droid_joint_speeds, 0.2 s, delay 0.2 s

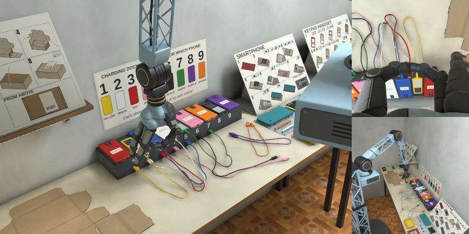R joints -8 58 -7 108 19 13 -77, 668 17 146, 3 -2 -100, 46 89 -1, 0, tips 0 -12 158, 30 107 171, 0 7 161, -30 95 176. Torso joints 793. Base. Camera 17 808 822, 52 -71 -48, -83 -55 -8

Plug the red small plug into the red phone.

[-0.16, 0.44, -0.08, -0.69, 0.01, 0.38, 0.17, 1.00, 0.000, 0.000, 0.000, 0.000, -0.005, 0.004, 0.000, 0.000, 0.000, 0.000, 0.000, 0.000, 0.001, 0.000, 0.000, 0.00]
